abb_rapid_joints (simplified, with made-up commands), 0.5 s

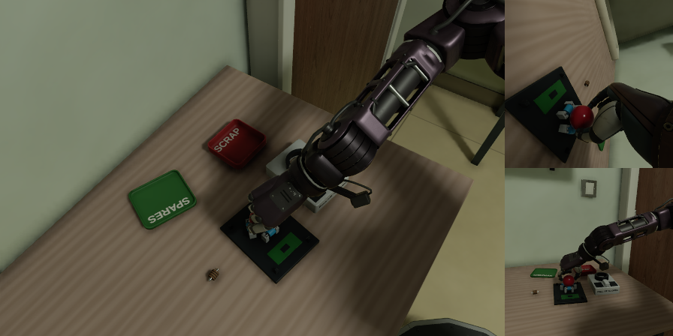R joints 92 48 -110 111 45 -39 16, 541 -108 52, 42 -21 -88, 47 88 0, 23, tips 11 15 105, 12 65 105, 6 38 53, -8 36 47, -18 35 42. Torso joints 588. Base. Camera 430 203 664, 21 -54 -82, -95 -31 -4
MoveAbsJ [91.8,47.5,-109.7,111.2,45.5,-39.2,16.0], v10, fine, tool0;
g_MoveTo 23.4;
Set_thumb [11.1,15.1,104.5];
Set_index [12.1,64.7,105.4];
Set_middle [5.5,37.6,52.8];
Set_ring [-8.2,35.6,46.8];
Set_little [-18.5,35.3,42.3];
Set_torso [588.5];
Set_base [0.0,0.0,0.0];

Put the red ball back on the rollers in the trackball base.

MoveAbsJ [91.7,47.6,-109.7,111.2,45.6,-39.1,15.9], v10, fine, tool0;
g_MoveTo 35.7;
Set_thumb [12.4,4.6,104.6];
Set_index [12.8,75.0,105.5];
Set_middle [5.5,36.6,56.8];
Set_ring [-8.2,35.6,49.8];
Set_little [-18.5,34.2,45.4];
Set_base [-0.1,-0.1,0.0];
